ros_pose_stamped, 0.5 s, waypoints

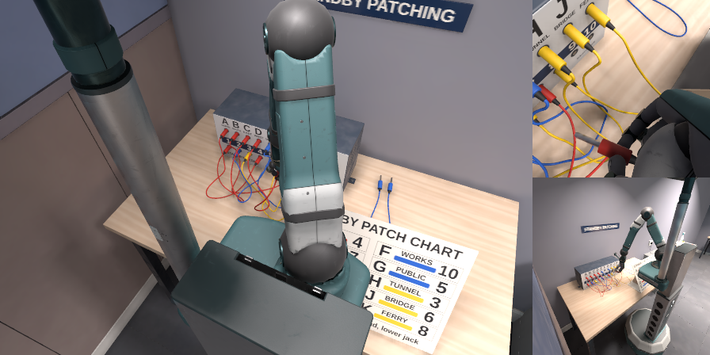R 366 230 166, 9 65 -75, 4 -76 -65, 2, tips 18 34 106, 18 57 108, 7 45 62. Base. Camera -233 -90 963, 56 33 -76, 46 -89 -5
pose: {position: {x: 0.3661, y: 0.2303, z: 0.1664}, orientation: {x: -0.936, y: -0.002, z: -0.049, w: 0.348}}
gripper: {position: 0.0016}
thumb: {thumb_x: 0.0184, thumb_y: 0.0342, thumb_z: 0.1057}
index: {index_x: 0.0184, index_y: 0.0566, index_z: 0.1085}
middle: {middle_x: 0.0066, middle_y: 0.0449, middle_z: 0.0624}
base: {forward: 0.0000, left: 0.0000, turn_left: 0.000}

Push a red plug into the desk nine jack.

pose: {position: {x: 0.4026, y: 0.1514, z: 0.1179}, orientation: {x: -0.928, y: 0.097, z: -0.098, w: 0.346}}
gripper: {position: 0.0007}
thumb: {thumb_x: 0.0208, thumb_y: 0.0540, thumb_z: 0.0938}
index: {index_x: 0.0238, index_y: 0.0349, index_z: 0.0917}
middle: {middle_x: 0.0066, middle_y: 0.0448, middle_z: 0.0625}
base: {forward: 0.0003, left: 0.0000, turn_left: -0.001}
